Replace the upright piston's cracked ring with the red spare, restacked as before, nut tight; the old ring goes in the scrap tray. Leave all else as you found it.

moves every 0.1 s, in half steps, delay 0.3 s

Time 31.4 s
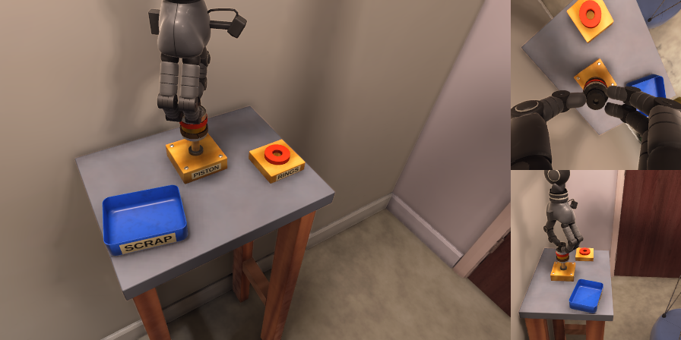C545 R479585374500600500478499402029t500473659i515525660m485526661e585477389

R501498496500592500500e496528510
R500500497500588500500
R500496497503586500500e496510502
R501498496501586499500e493506499
R500496494500584500500e496504499
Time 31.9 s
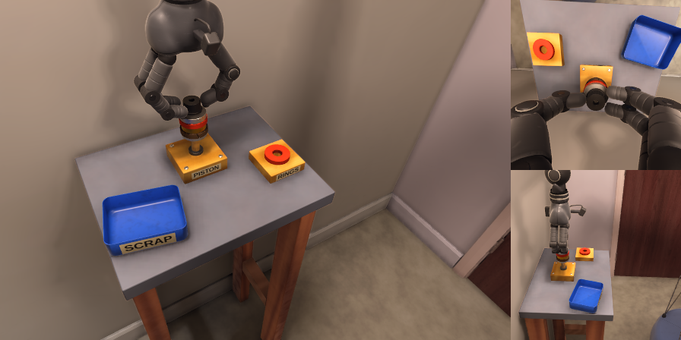C545 R479586374500600500409500459029t500473659i515525660m485526661e585485392

R498498496500588500500e497492494
R500498497500592500500
R500496497500588500500t500505500i500495500m500494500e494514503
R500498497500564500500e496496496
R500498497501536499500i500495500e496482490
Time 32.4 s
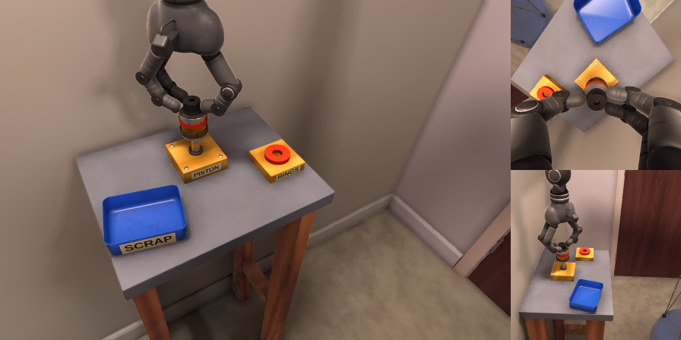C545 R479586374500600500408500540029t500473659i515525660m485526661e584485392

Rt500498500i500495500m500499499
R501496496500504500500t500501499i500498499m500497498
Rt500504497i500495497m500494497
R501498496t500508496i500493496m500492496
R501498496501490501500e497490494
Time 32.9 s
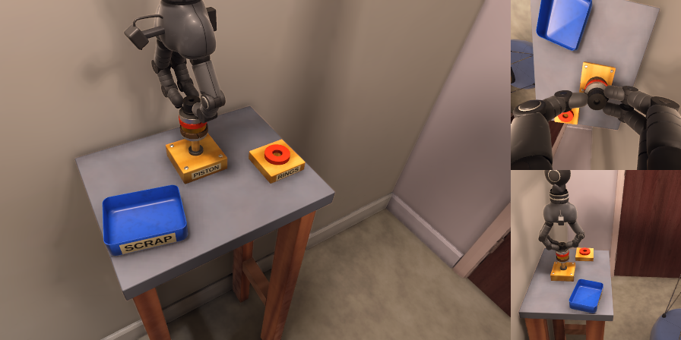C545 R479585374500600500439500580023t500476659i515522661m485522661e584483391

R501496496500454500500t500508496i500492496m500491496e498474487
R501496496500418500500
R501496496500402500500t500507497e498476487
R503496497500400500500
R500496497500402500500e495476485
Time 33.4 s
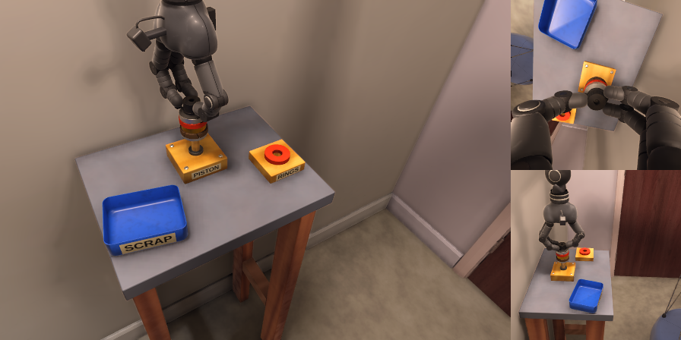C545 R479586374500600500429500570022t500477658i515521660m485522660e584480390

R500496497499400499500
R500496497499402499500e494474480
R500496497500404500500
R501496499500402500500e494472480
R500496497500404500500
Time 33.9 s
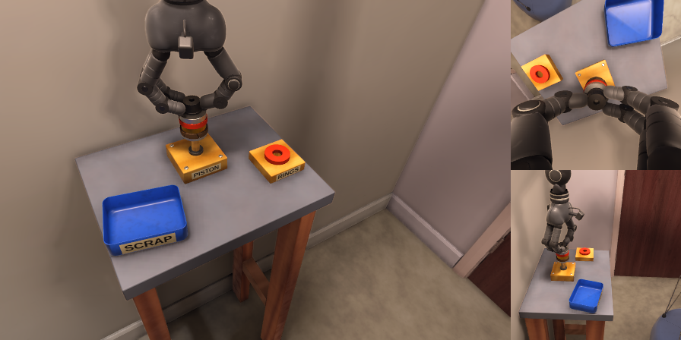C545 R479586374499600500401499483021t500477658i515521660m485522660e584472386

R500496497500404500500e490472476
R500496497500400500500
R500496497500398500500
R500496497500400500500e487470468
R500496497501400501500
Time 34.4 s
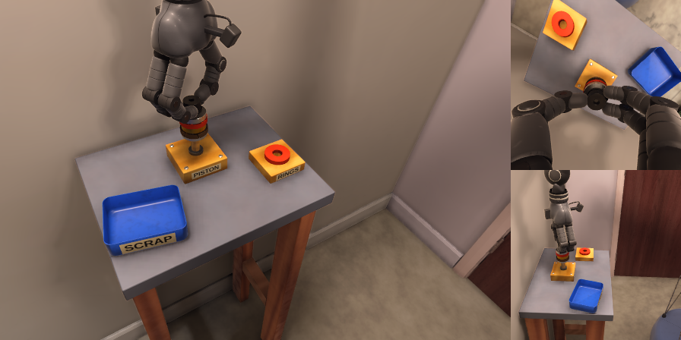C545 R479585374499600499455499411021t500477658i515521661m485521660e584463380

R500496497501398501500
R500496497500398500500e482470461
R500496497500398500500
R500496497501400501500
R501496496501398501500e482472458
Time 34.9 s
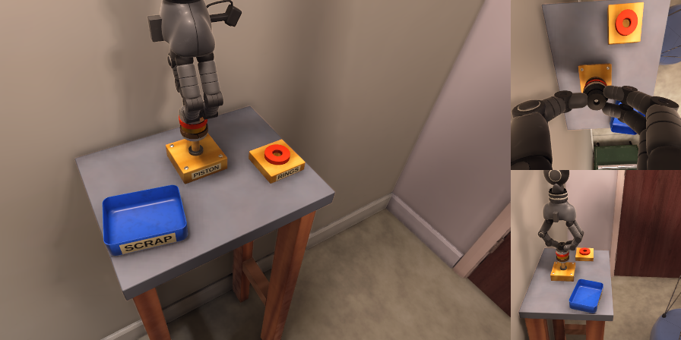C545 R478585374500600499550499413021t500477658i515521661m485521660e582454372

R501494496500394500500
R501494496500398500500
R501494496501402501500e487488476
R501494496500406503500e493498493
R501496496499408501500e496504502
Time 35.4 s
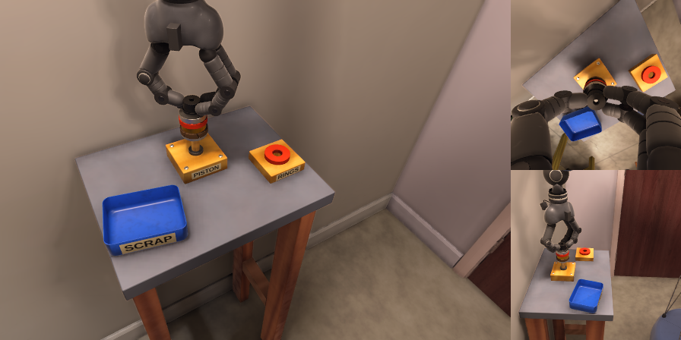C545 R478585374501600499600499494021t500477658i515520660m485521660e578444360

R503496497500406500500e494506503
R501496496500406500500e496506504
R501496496499408501500e499506504
R503494497499408501500e500508506
R504496496500408500500e499508507
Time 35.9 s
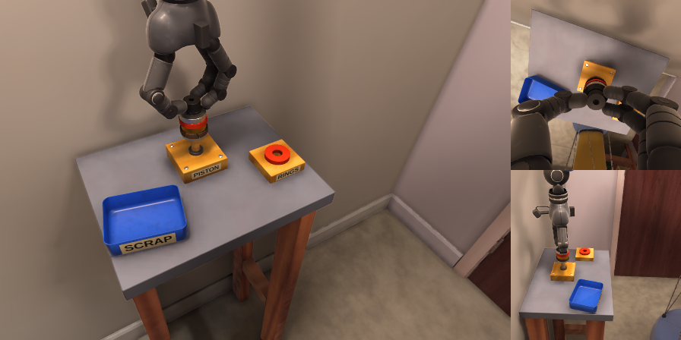C545 R478585374501600500565499576021t500477658i515520661m485521661e576441356

R503496497500424500500e497506506
R503496497500450500500e497506506
R503494497500474500500
R503492497i500491495m500493497e502512516
R503490497e503514520
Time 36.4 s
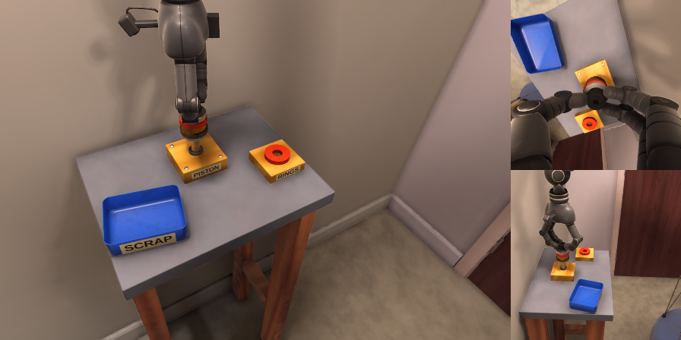C545 R478585374500600501486499599021t500477658i515521661m485521661e577441356

R503490497499500501500
hold
hold
R503494497t500504498i500495497m500496498e496514510
R503496497t500499500i500499500m500499500e498518517
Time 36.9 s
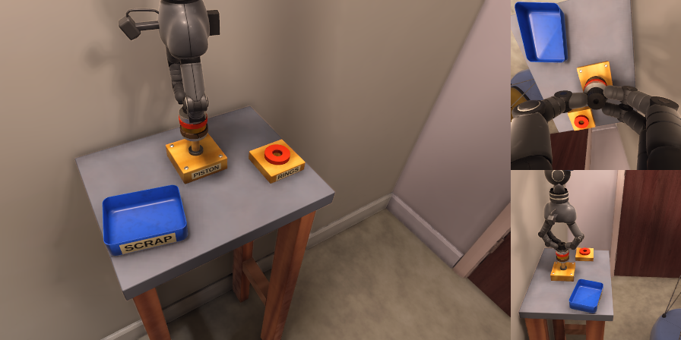C545 R478585374500600501473499596021t500477659i515521661m485521661e578442358

R503498497t500498500i500502500m500502500e499516516
Rt500497500i500503500m500503500
Rt500497500i500504500m500504500
Rm500504500
R498498496500508500500t500499500e496516513
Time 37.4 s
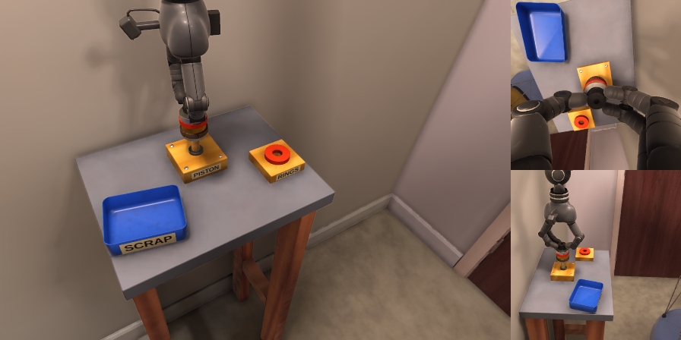C545 R479585374500600501473499596023t500476659i515522661m485521661e578443359

R498498496500546500500i500501499m500501499e502532535
R499498499500588500500i500500499
R499498499500602500500
R498498496501602499500
R498496496501600499500
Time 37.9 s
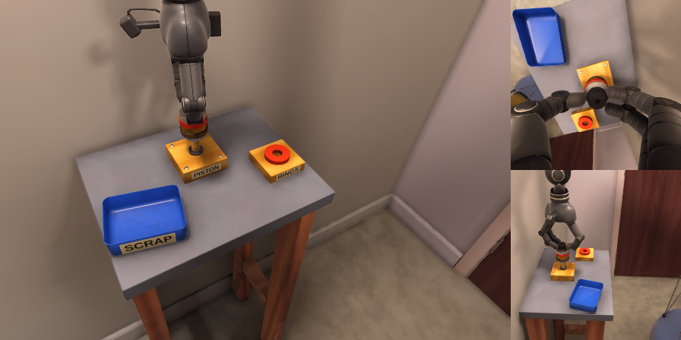C545 R479585374500600500489500599030t500473659i515525661m485526661e579446363

R498496496501602499500
R500498497500602500500
R499498499500600500500e501538528
R500498500501602499500
R500498497501602499500
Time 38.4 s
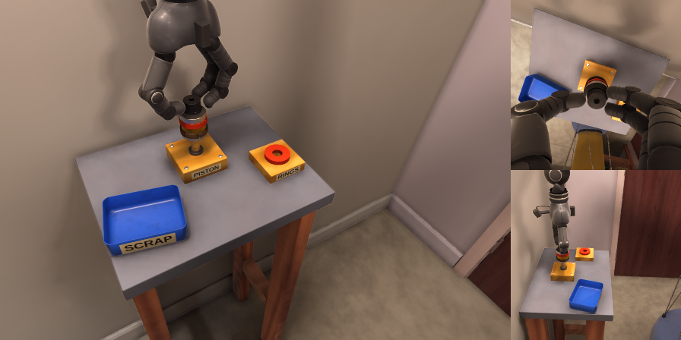C545 R478585374500600500577500564030t500473659i515525660m485525660e582456374

R501498496501600499500
R500498497501598499500e499536521
R500498497500598500500
R500498497501598499500
R501498499501596499500e499532516
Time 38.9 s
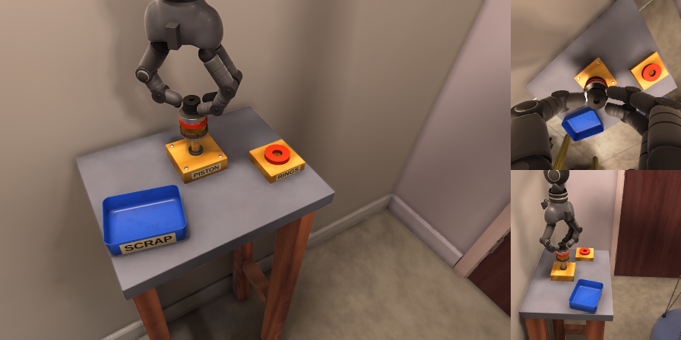C545 R478585374500600499596500472030t500473659i515525660m485525660e583466382

R500498497501596499500
R501496496500598500500
R501498496500598500500e499532516
R503500497501596499500
R500498497501596499500
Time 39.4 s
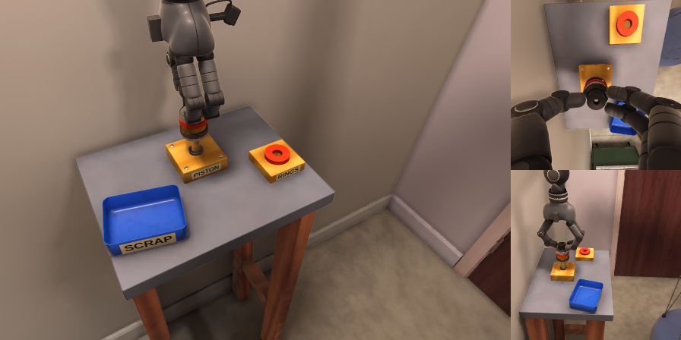C545 R478585374500600499534500406030t500473659i515525660m485525660e584475387

R501498496501594499500
R500496497500592500500e497524509
R501498496500594500500
R501498496501594499500
R498498496501588499500e494510500
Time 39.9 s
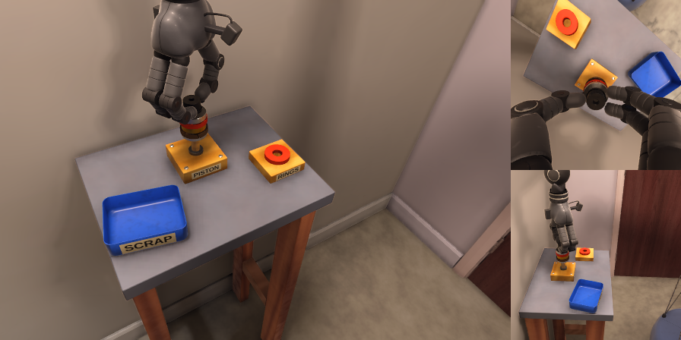C545 R479585374500600500445500417030t500473659i515525660m485525660e584483391

R498498496500586500500
R501496496501586501500e498490496
R503498497500586500500e497490494
R500494494500586500500
R498498496500588500500e494524506
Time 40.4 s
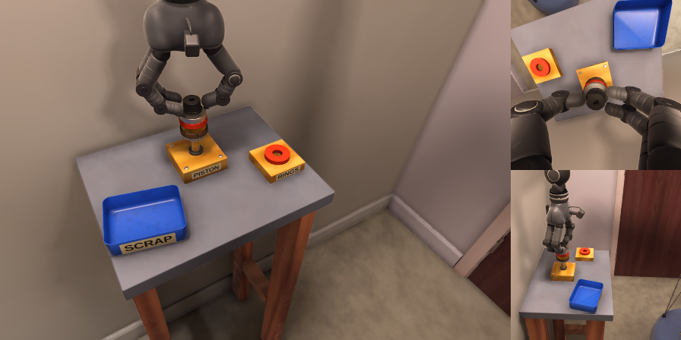C545 R479585374500600500401500489030t500473659i515525660m485525660e584486393

R500500497501590499500t500504500i500496500m500496500
R500498497501566499500t500505500i500495500m500495500e494502497
R500496497500540500500t500505500i500495500m500495500e497482492
R500494497501518501500t500504500i500495500m500495500
Rt500499499i500499499m500498499
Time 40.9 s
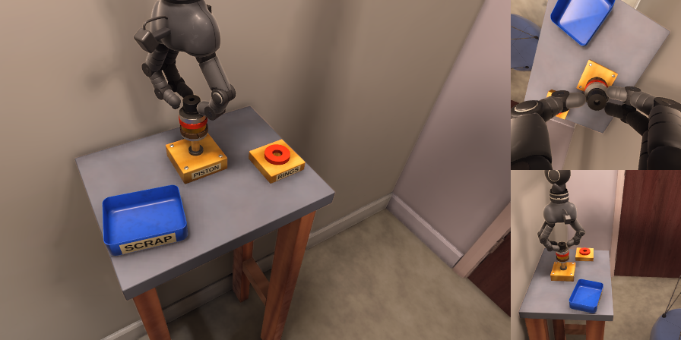C545 R479585374500600500426500567029t500474659i515525660m485525660e584488393

R501498496500500500500t500502497i500496497m500495497
R501498496t500506496i500494497m500493496
R501496496500496500500t500508496i500493497m500492496e498492496
R501496496500462500500i500493497e498474487
R501496496500424500500i500492496m500491496
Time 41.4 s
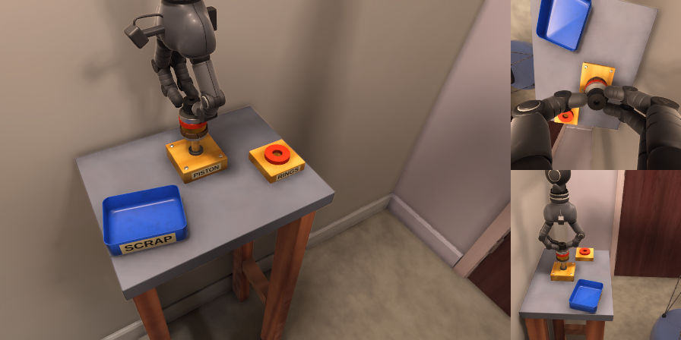C545 R479585374500600500440500580023t500476659i515521660m485523661e584485392

R503496497500406500500e497472486
R501496499500402500500i500492497
R501496499500402500500
R500496497500402500500e493478485
R500496497500402500500
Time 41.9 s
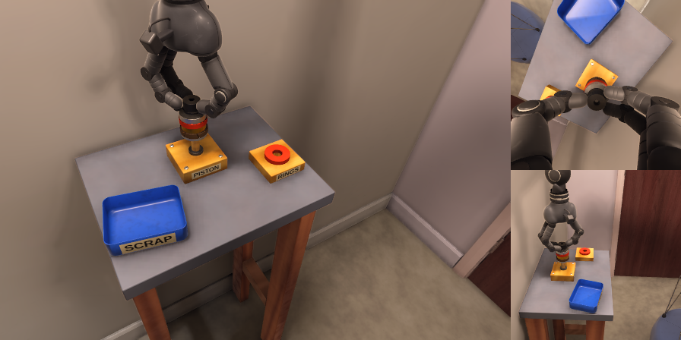C545 R479585374500600500410500543022t500477658i515521660m485522661e584478389

R500496497500404500500e494474483
R500496497500404500500
R500496497500404500500e494474480
R499496499500404500500
R499496499500402500500e492472476
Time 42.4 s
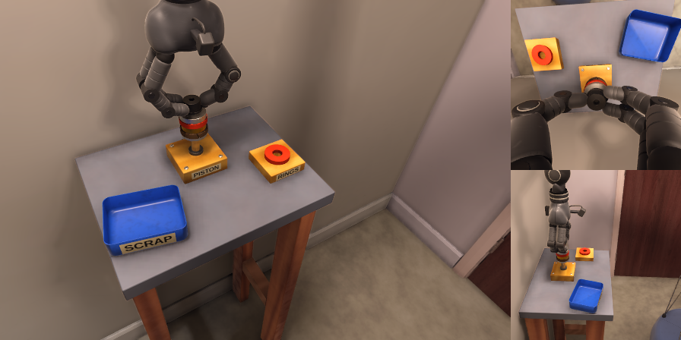C545 R479585374500600500412500452022t500476658i515521660m485522661e584470385

R499496499500402500500
R499496499500402500500e492470473
R499496499499400501500
R500496497499398501500e489470471
R498496496500398500500
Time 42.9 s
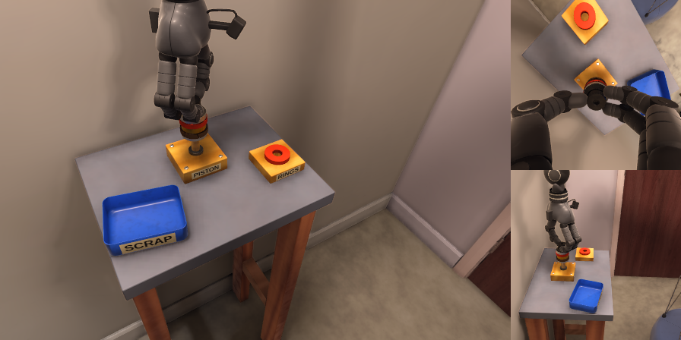C545 R479585374500600500488500401022t500476658i515520661m485522661e583462379

R498496496501400501500
R498496496499398501500e488472466
R501496496500398500500
R501496496500394500500
R501496496499396501500e484474459
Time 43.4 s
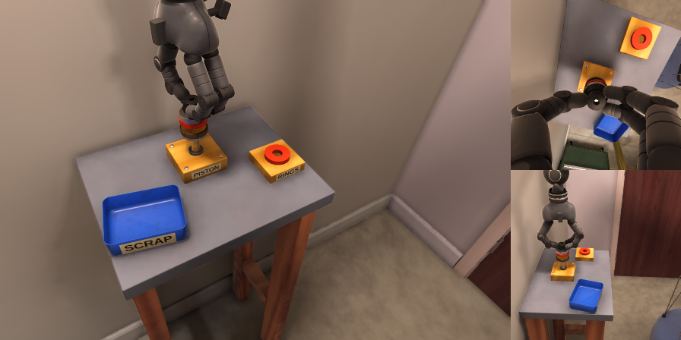C545 R478585374500600500575500434022t500476658i515521661m485522661e581452370

R501496496499400501500
R501496496500402500500e485484469
R501496496500404500500e490496487
R501496496499408501500e496504499
R501496496499408501500e499506504
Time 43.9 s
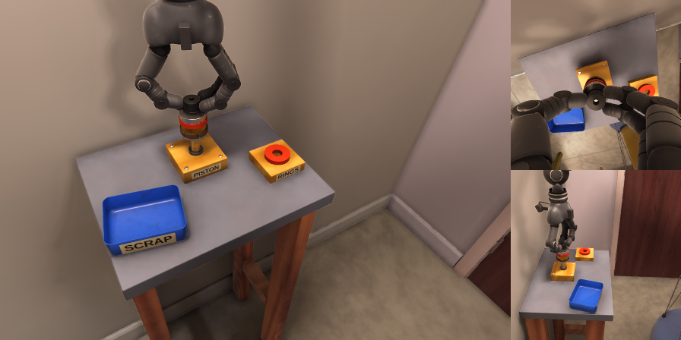C545 R478585374500600500596500527022t500476658i515520661m485522661e578443358

R504496496500408500500e497508506
R504496496500408500500e496506504
R504498496500408500500e496506504
R503498497500418500500e496508504
R503498497500444500500e496508504
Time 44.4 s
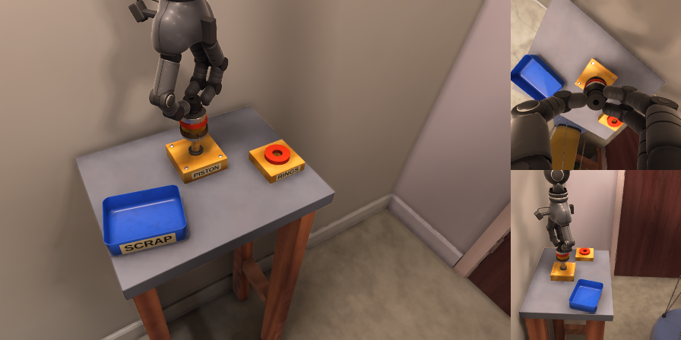C545 R478585374500600500537500593022t500476658i515520661m485521661e577441356

R503496497500470500500e496510507
R503492497e499512513
R503492497e500512514
Re497510511
hold
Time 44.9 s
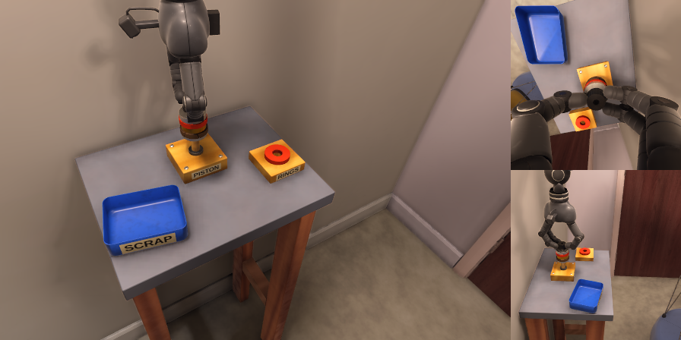C545 R478585374500600500474500597022t500476658i515520661m485522661e577441356

hold
hold
R500490497e499510507
R500482497t500507497i500492495e500512511
R500478497e505508513
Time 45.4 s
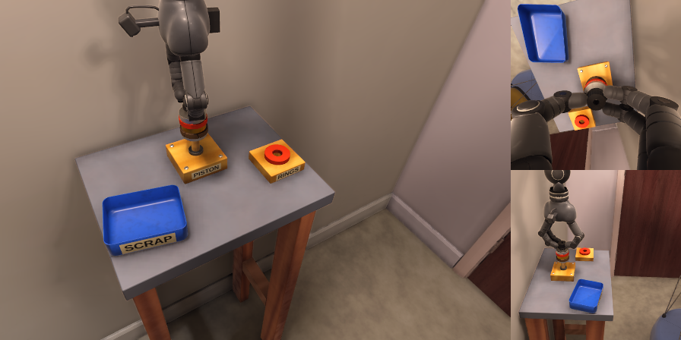C545 R478584374500600500474500596022t500476658i515520661m485522661e578442358

R501478499500508500500e506514520
R503480500500542500500t500507498i500493497m500493497e509526537
R507486501501580499500e511536546
R513492507501600499500e514538549
R517500508500604500500e515540548
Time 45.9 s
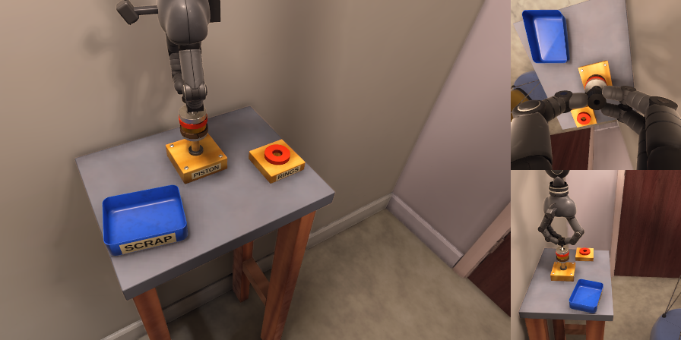C545 R479580374500600500481500598019t500477658i515519659m485519660e581442360

R520506508500602500500e517540546
R523508511501602499500
R526512514501602499500
R529518516500600500500
R533522518500600500500
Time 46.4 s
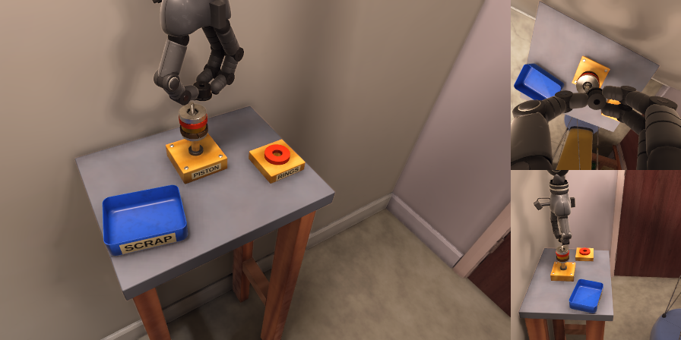C545 R483580377500600500569500573019t500478658i515519660m485520660e587451374

R533526518501600499500e522546543
R533526518501598499500e522544538
R531528516501598499500e525548540
R531530516501596499500e525552540
R530530515500594500500e523550536
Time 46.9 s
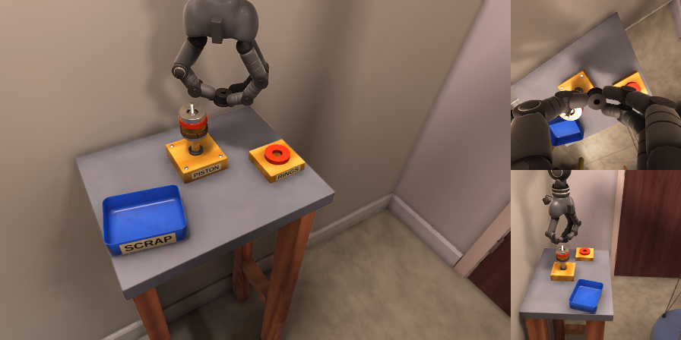C545 R492587383500600500599500484019t500478658i515519660m485520660e595463387

R530532515500594500500e523550533
R527530515501594499500e522550532
R526534514501596499500e520552531
R523536511500596500500e518554528
R521534509500596500500e518550525
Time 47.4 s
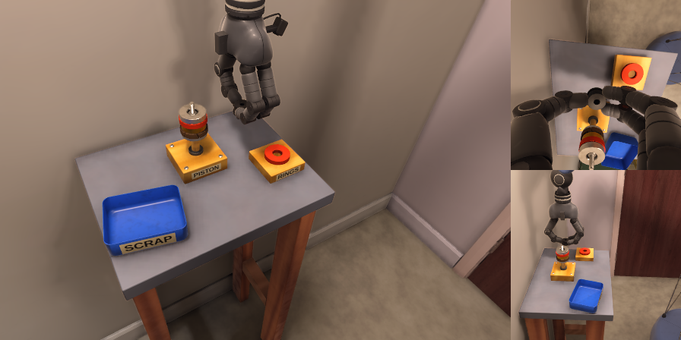C545 R500596388500600500546500411019t500478658i515519660m485520660e603476398

R517534508501596499500e513548521
R511532505501596499500e507548518
R507530501500596500500e505546515
R504524498500594500500e503544514
R501522499500592500500e500542511
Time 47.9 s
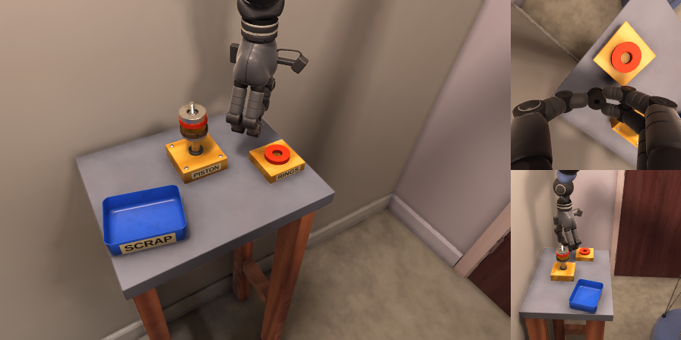C545 R506606392500600500456500410019t500478658i515519660m485520660e609489405

R501518499500564500500e497526506
R501512499501526499500e493506499
R501506496e494498497
hold
hold
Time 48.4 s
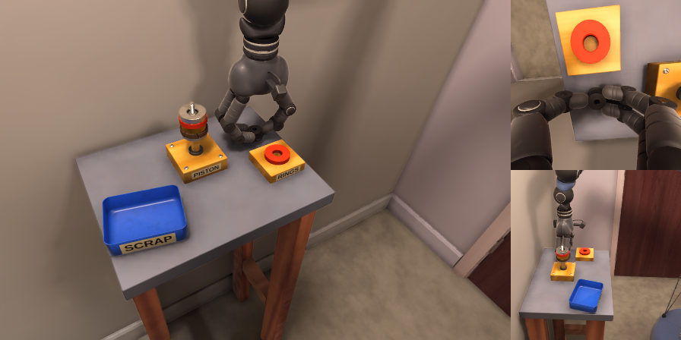C545 R507614392500600500407500464019t500478658i515519660m485520660e610498408

hold
R499498499
R499504499e496500499
R500508497e499496499
R501506496501500501500e499498499
R500496497500500500500e499506501
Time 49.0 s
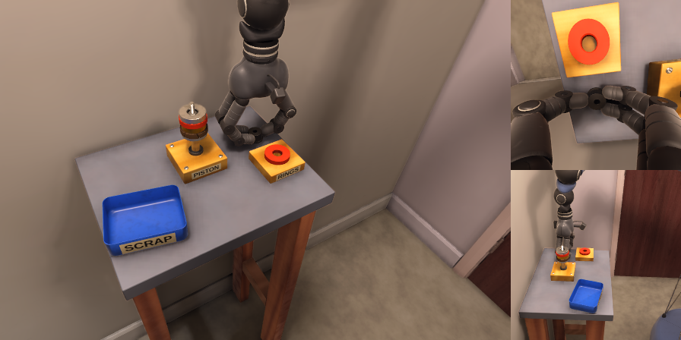C545 R507614392500600500406500465019t500478658i515519660m485520660e609498408

hold
hold
hold
hold
hold
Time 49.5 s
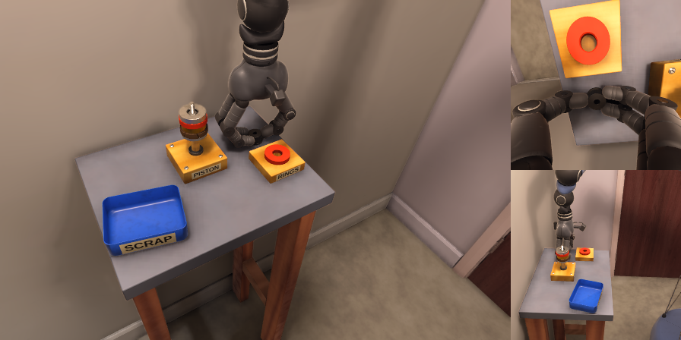C545 R507616392500600500406500465019t500478658i515519660m485520660e608497407

R500496497501500501500t500505498i500494497m500494497
Rt500502499i500498499m500498499
Rt500499500i500501500m500501500
R500494497t500498500i500502500m500502500
R500480497500498500500t500497500i500503500m500503500e494478492
R500462497500496500500t500496500i500504500m500504500e495452485
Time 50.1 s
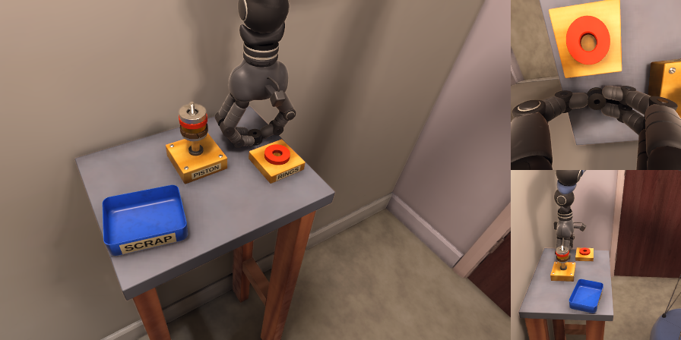C545 R507616392500600500406500465019t500477658i515519660m485520660e609497408

R497442494501494499500t500489501i500512500m500512500e498450484
R493428490501494499500t500490500i500513500m500512500e500458486
R483416486500494500500e492452479
R473408482500494500500e481424462
R463408475500494500500e468426455
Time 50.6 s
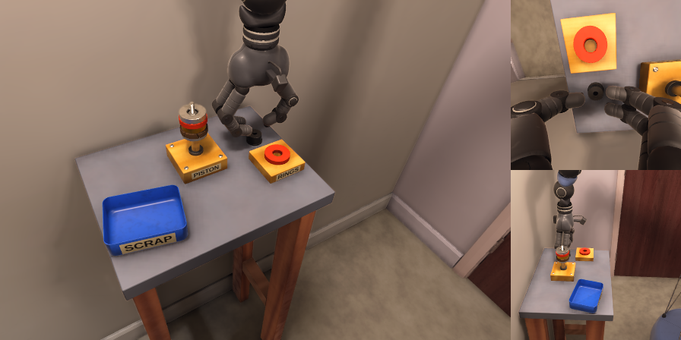C545 R506606392500600501408500462036t500469659i515527660m485528660e609488405

R453412466501494499500e461448460
R444426460501494499500e450466460
R435436458500494500500e441458449
R434454456500492500500e437454442
R438474457500492500500e440474450
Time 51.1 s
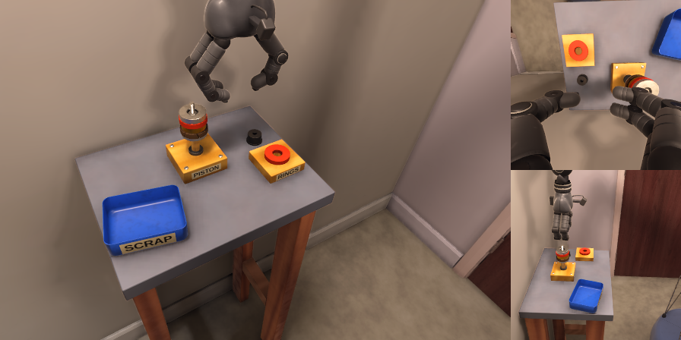C545 R496582385499600501410500456048t500464659i515534660m485534660e603470395

R453500466500494500500
R467522477500494500500
R481542488499494501500
R493552493500494503500
R501548496501494501500
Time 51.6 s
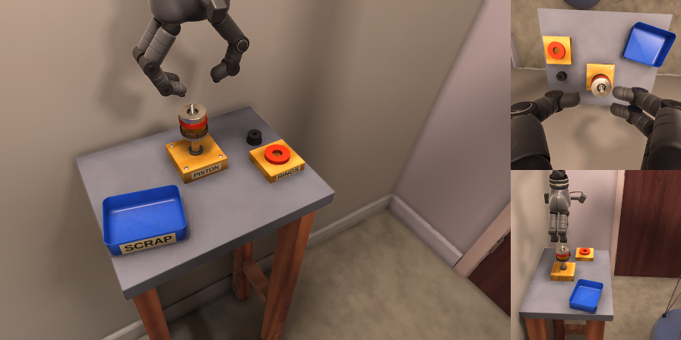C545 R480576375500600501413501450048t500464659i515535660m485535660e588462382

R501534496501494501500e492534514
R500516494
hold
R500496497500500500500
Rt500503500i500496500m500496500
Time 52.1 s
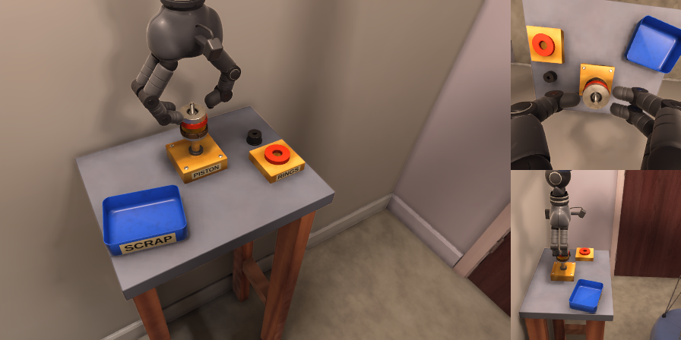C545 R479588374500600501416500446048t500464659i515535660m485535660e584470384

Rt500504500i500495500m500495500
Rm500495500
Rt500505500i500495500m500495500
Rt500505500i500495500m500495500
Rt500505500i500495500m500495500
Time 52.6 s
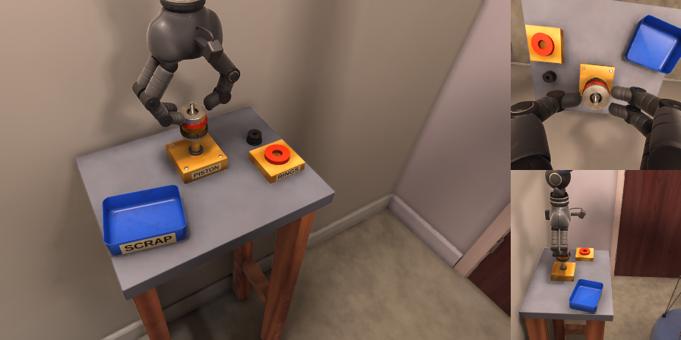C545 R479588374500600500416500445041t500467659i515531660m485531660e584471385

Rt500499500i500500501m500499500
Rt500501499i500499499m500498499
Rt500503498i500497498m500497498
hold
R501498496i500498499
Rt500504499i500497499m500496499
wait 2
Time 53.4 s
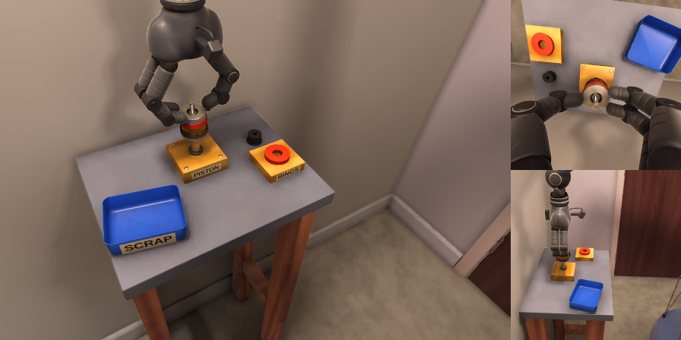C545 R479588374500600501416500446036t500470659i515528660m485528660e584470385

R500482497i500496499
R500466497
R500454497t500505498m500496498
R503450500
R510462513500496500500m500495498
R518480528500494500500
R528502546500492500500e522500515
